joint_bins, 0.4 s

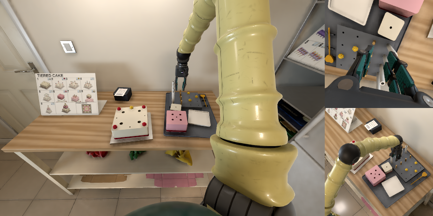R joints 149 21 -27 93 -3 -50 9, 675 -635 182, 1 1 -100, 66 75 1, 37. Torso joints 555. Base. Head -37 38. Camera 119 -53 616, 62 -48 -62, -61 -80 0

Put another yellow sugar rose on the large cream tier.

118 152 120 113 122 133 112 85 128 128 128 128 128 128
